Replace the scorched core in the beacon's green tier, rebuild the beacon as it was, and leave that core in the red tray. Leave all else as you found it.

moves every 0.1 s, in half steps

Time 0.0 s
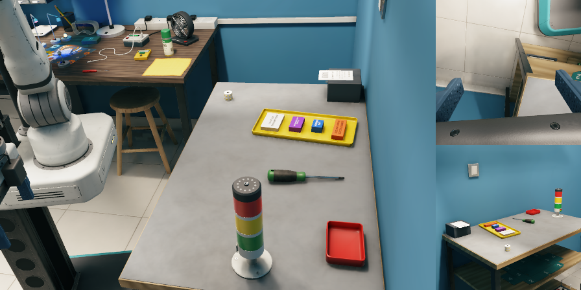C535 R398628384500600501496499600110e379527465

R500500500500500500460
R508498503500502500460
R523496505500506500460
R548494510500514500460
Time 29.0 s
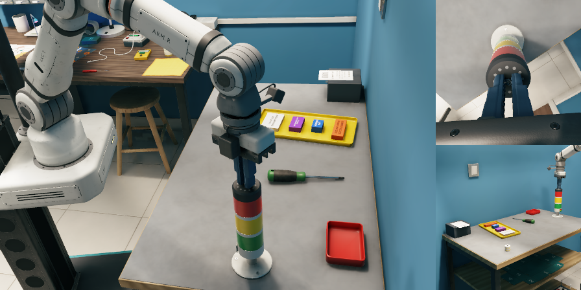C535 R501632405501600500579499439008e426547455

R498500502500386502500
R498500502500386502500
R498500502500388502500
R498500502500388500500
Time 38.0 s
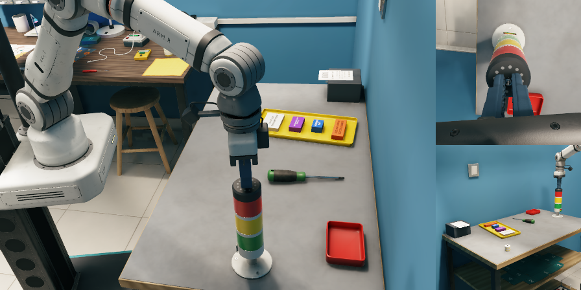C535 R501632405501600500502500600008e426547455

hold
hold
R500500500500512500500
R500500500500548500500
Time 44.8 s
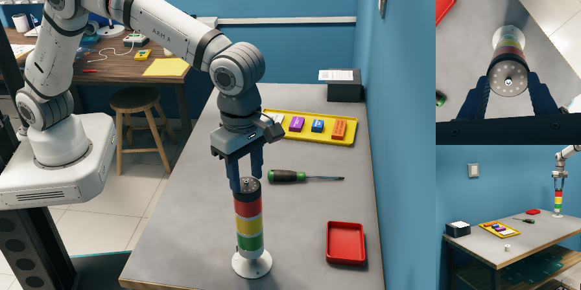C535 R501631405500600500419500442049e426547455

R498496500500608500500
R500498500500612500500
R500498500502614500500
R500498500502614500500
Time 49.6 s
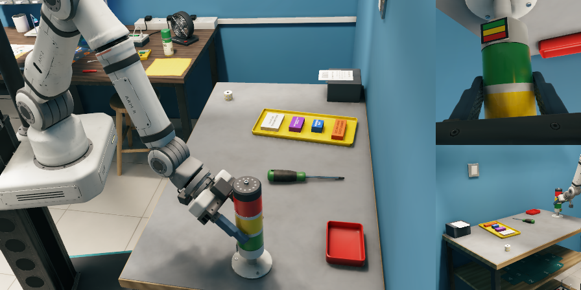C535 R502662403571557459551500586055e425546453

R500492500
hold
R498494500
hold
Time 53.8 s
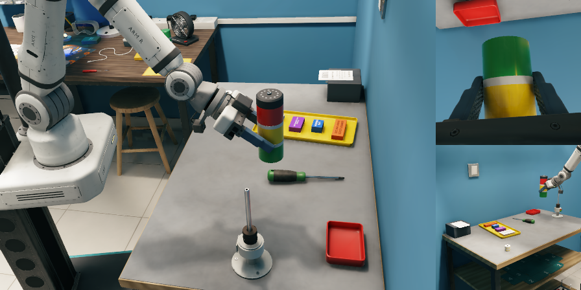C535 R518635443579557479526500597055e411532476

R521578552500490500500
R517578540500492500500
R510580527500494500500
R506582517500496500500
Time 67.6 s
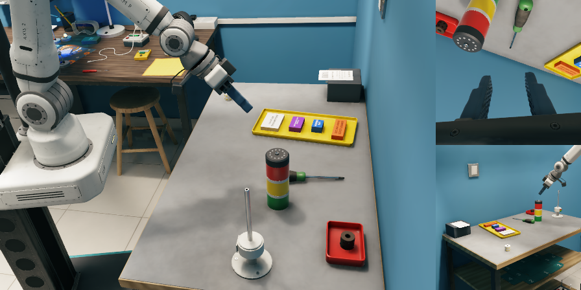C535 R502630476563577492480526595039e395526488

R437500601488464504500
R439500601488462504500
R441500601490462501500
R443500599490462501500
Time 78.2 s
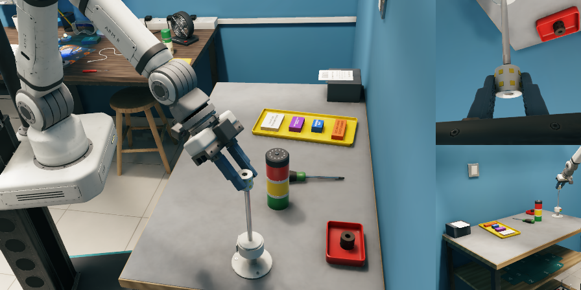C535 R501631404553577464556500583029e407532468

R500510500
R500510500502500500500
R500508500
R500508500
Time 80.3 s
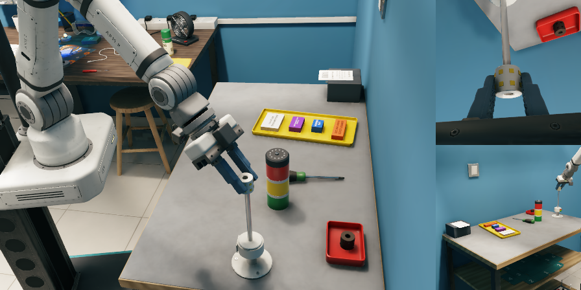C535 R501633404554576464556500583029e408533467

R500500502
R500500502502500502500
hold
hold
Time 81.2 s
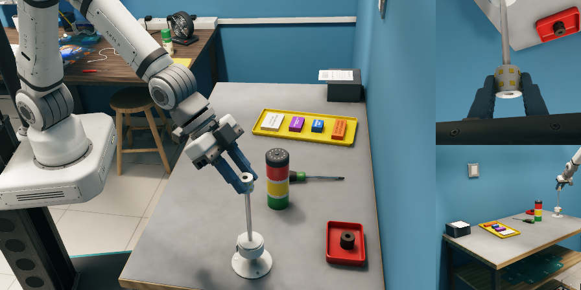C535 R501633404554576464556500583029e407533467

R499506504
hold
R500506502
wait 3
R500504502
hold
R498504502
R499506504
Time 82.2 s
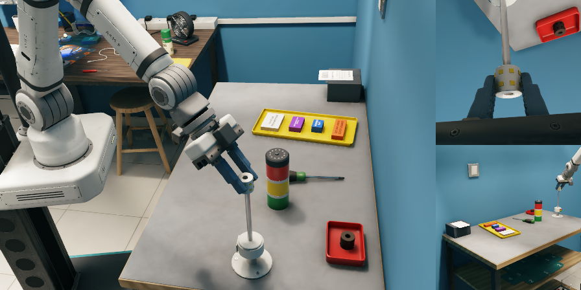C535 R501633404554576464556500583029e408533467

R501506504
R503504504
R500506502
hold
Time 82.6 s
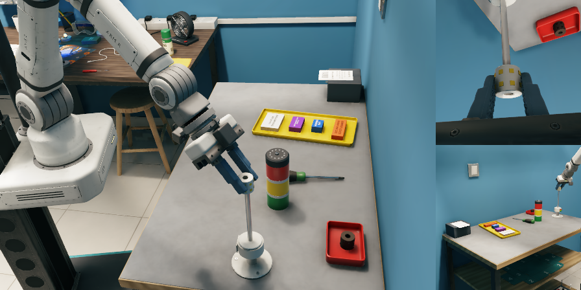C535 R502633404554576464556500583029e408533467

R500504502
R498504500
R496506501
R496506503
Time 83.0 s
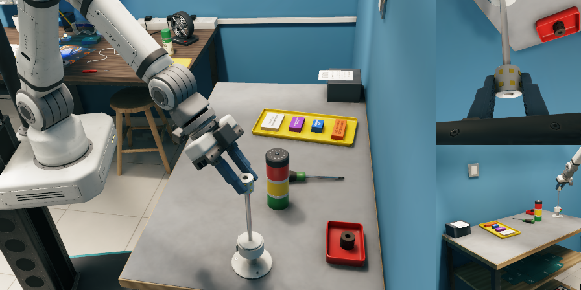C535 R502633404554576464556499583029e408533467

hold
R496504503
R498504500
R498506500503498504500
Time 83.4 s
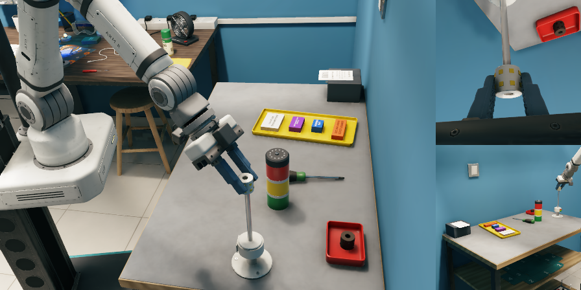C535 R502633404554576464556499583029e408533467

hold
hold
R498506502
R497504504
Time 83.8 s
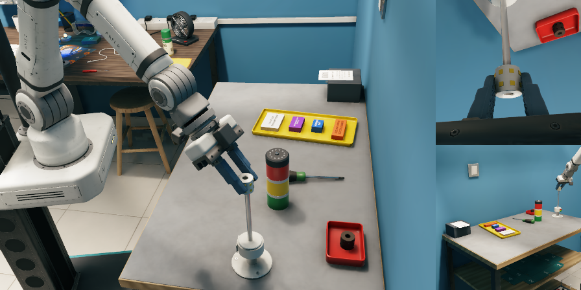C535 R502633404554576465555500583029e408533467

R497506506
hold
R497504510
R499506510
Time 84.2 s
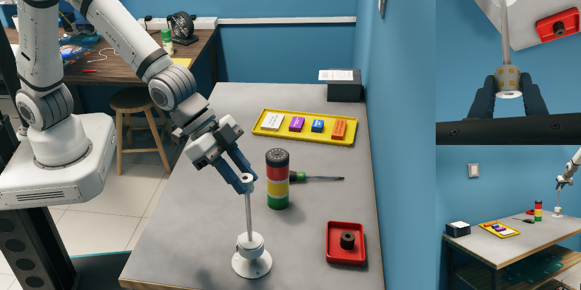C535 R501633404554576464555500583029e407533467

R501506508
R501506506502500502500
R502506502
R502504500502502502500
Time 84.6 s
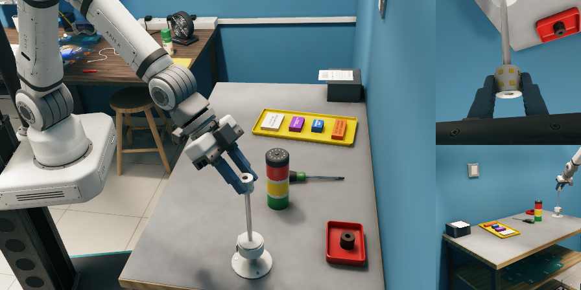C535 R502633404554576464556500583029e408533467

R502504498
R500504500
R500502502
R500502502
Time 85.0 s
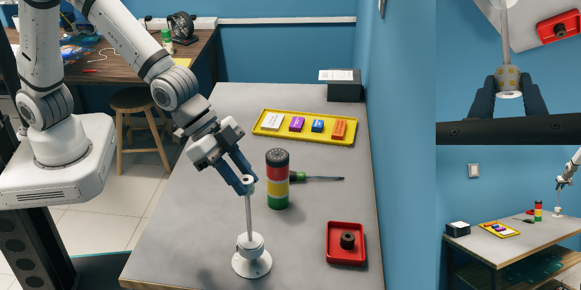C535 R502634404553577464556500583029e408533467

R500504502
R500504502
R500506500
R500506500
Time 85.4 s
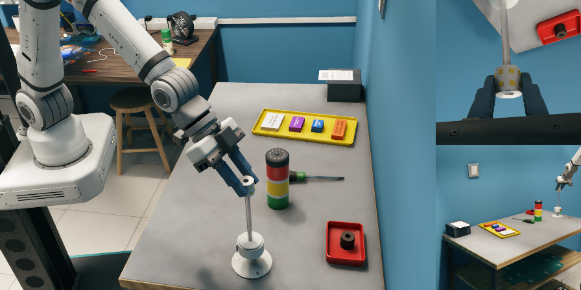C535 R502635404553577464556500583029e409533466

R500504500
R500504500
R500506500502500500500
R500506502
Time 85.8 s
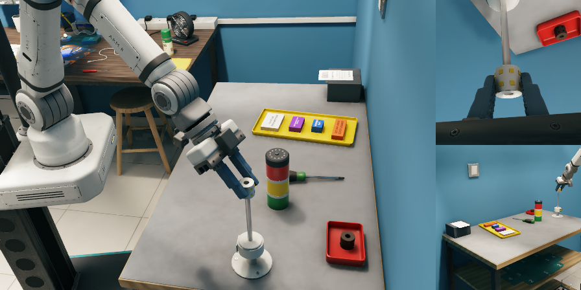C535 R502636404553577464556499583029e409534466

R500506502
R498506502
R500506502
R500504500
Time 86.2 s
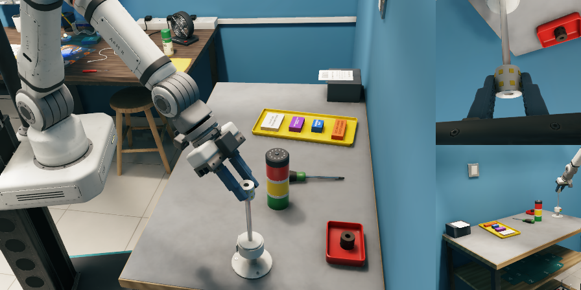C535 R502637404553577465556499583029e410534466

R500502500
R500502500
R500502500
R500504500502500500500
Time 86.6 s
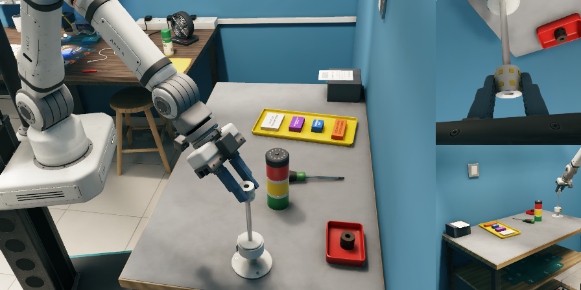C535 R502638404553577465556499583029e410534465

R500504500
R500506500
R500506502
R500506502500498502500
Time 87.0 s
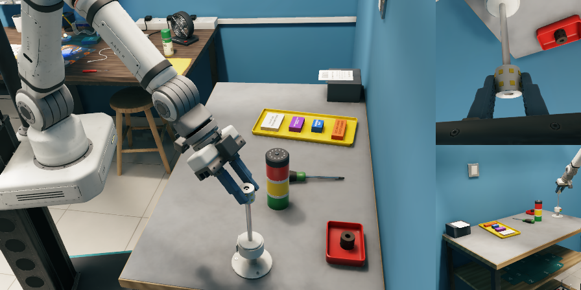C535 R502639404553577465556498583029e411535465

R500504502
R500504502502500500500
R500506502
R500506502
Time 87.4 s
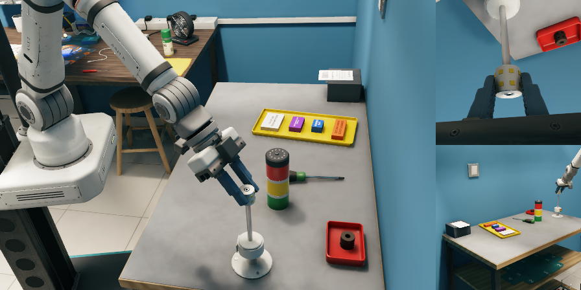C535 R502640404553578466556498583029e411535464

R500504500
R500504500
R500504500
R500504502
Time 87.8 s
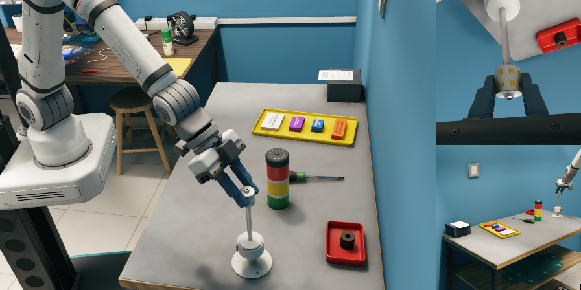C535 R502641404553578466556498583029e412535464

R500504502
R500506502
R500506502
R500504500
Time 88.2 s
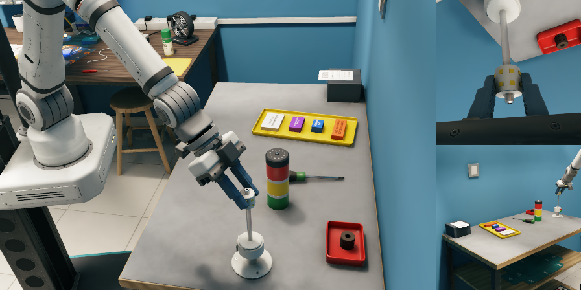C535 R502643404553578466556498583029e412536463

R500504500
hold
R500504500500500502500
R500504502
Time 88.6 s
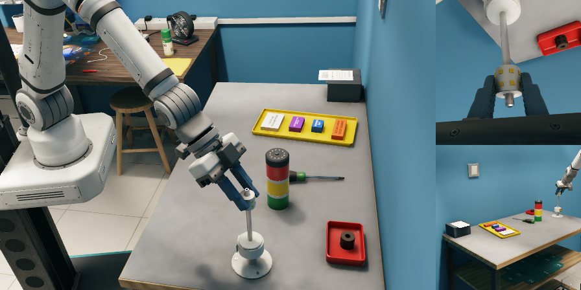C535 R502643404553578466556498583029e413536463

R500504502502500500500
R500504502502498500500
R500506502
R500506502
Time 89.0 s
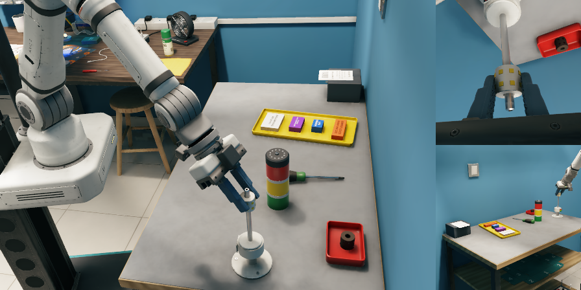C535 R502645404553578467555498583029e413536463

R500506502
R500504500
R500504500
R500504500
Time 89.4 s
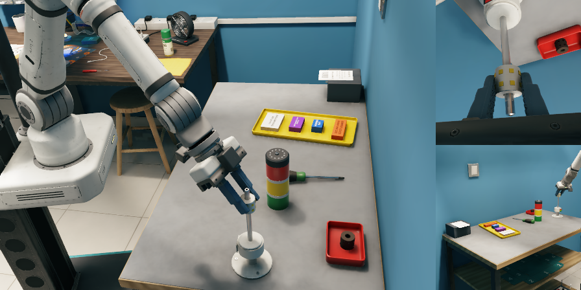C535 R502646404553578467555498583029e414537462

R500504502
R500504502
R500506502
R500506502
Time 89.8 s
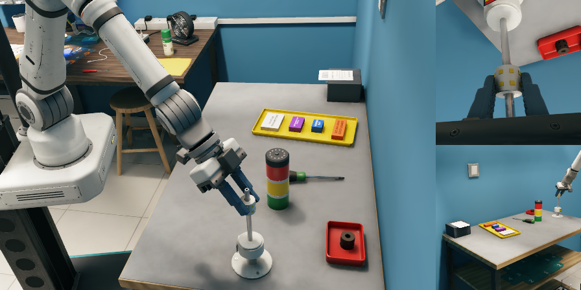C535 R502647404553578467555498583029e414537462

R500504500502500500500
R500504500
R500504502
R500504502
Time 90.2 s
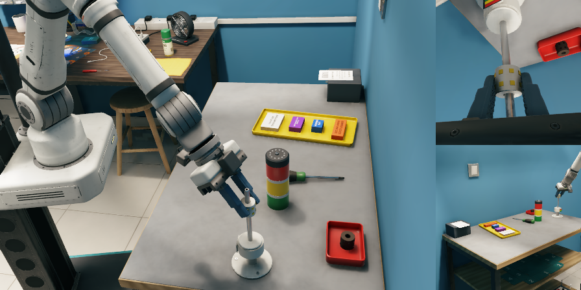C535 R502648404552579467556497583029e415538461

R500504502
R500506502
R500506500
R500504500
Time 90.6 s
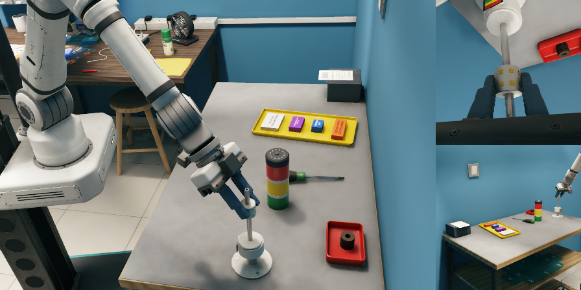C535 R502649404552579467556498583029e416538461

R498502500
R498504502
R500504502
R500506502502498502500
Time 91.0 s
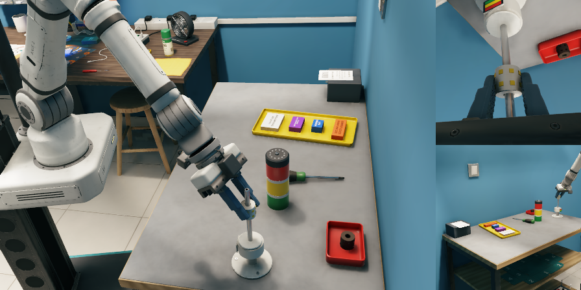C535 R501650404552579467556498583029e416538461

R500506502
R500506502
R500504502
R500504500
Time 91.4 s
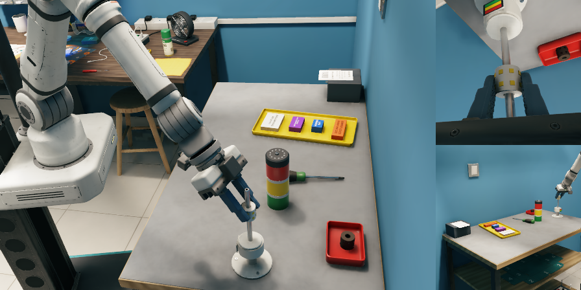C535 R501651404552579468555497583029e416539460

R500504500
R500504500
R500504500
R500504502
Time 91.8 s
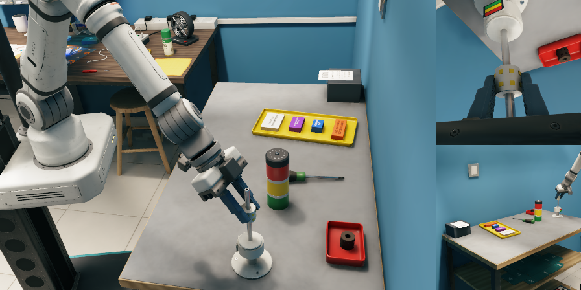C535 R501652404552579468555497583029e417539460

hold
R500504502
R500504500
hold
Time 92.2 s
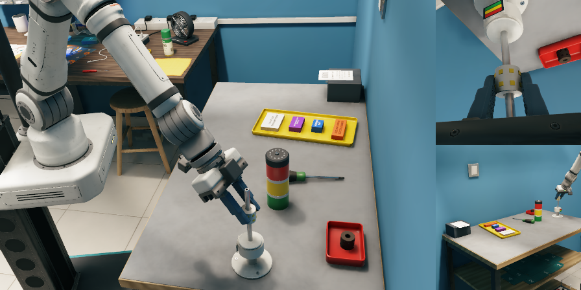C535 R501653404552580468555497583029e417539459

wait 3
R500500500500500500500
R498500500
R498502500498502502500
hold
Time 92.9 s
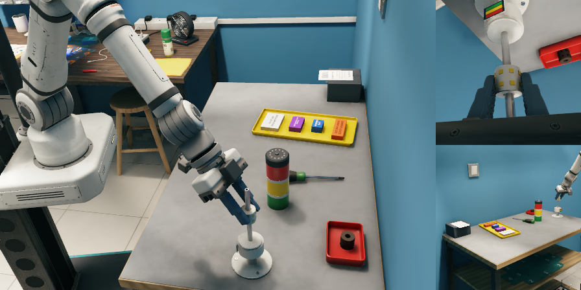C535 R501653404551579467556498583029e417539460

R498500500
R498500500501502504500
R498502500499502504500e502500502
R498510500
